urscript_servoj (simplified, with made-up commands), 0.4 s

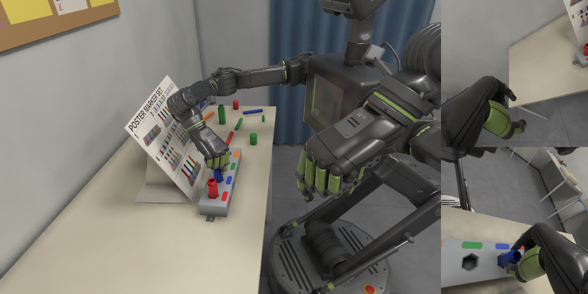R joints 86 13 -78 72 115 -87 -67, 451 37 86, 1 -3 -100, -61 79 -3, 12, tips 15 27 124, 15 63 126, 6 45 62, -10 43 56, -22 42 51. L joints 108 88 -56 107 97 -103 17, 344 434 301, 0 -1 -100, -100 9 0, 26, tips 16 -18 124, 15 -76 125, 6 -44 74, -10 -40 66, -22 -39 60. Torso joints 278. Base. Camera 544 728 599, -13 -84 -53, -98 20 -8
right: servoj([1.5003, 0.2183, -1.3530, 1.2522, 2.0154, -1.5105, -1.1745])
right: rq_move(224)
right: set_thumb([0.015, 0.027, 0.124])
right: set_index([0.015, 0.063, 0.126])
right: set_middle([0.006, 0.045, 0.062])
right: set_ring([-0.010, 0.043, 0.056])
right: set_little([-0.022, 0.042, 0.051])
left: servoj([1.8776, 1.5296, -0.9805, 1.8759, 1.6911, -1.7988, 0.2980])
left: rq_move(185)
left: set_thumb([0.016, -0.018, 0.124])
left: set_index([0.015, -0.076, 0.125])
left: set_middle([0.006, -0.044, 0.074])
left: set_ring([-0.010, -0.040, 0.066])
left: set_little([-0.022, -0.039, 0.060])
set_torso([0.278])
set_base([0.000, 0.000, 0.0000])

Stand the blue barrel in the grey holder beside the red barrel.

right: servoj([1.4950, 0.2219, -1.3544, 1.2583, 2.0109, -1.5036, -1.1709])
right: rq_move(255)
right: set_thumb([0.015, 0.031, 0.123])
right: set_index([0.016, 0.059, 0.125])
right: set_middle([0.006, 0.044, 0.063])
right: set_ring([-0.010, 0.044, 0.056])
left: set_thumb([0.015, -0.018, 0.124])
left: set_index([0.015, -0.076, 0.126])
left: set_ring([-0.010, -0.040, 0.065])
left: set_little([-0.021, -0.039, 0.060])
set_base([0.000, 0.000, 0.0005])
